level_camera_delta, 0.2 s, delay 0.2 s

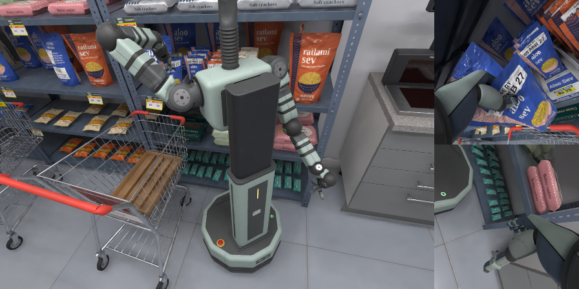R 455 1067 769, 20 97 -12, -15 15 98, 81, tips 13 -10 103, 18 89 104, 3 90 105, -11 90 102. L -290 504 1200, 0 97 23, 13 23 -97, 3, tips 13 -28 105, 18 -44 106, 3 -45 105, -10 -39 103. Base. Camera 1631, -5 67 74, 100 8 0

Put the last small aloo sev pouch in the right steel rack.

R500500500 L561474542504532500497t500497499i500503499m500500500r500501499 B500500500
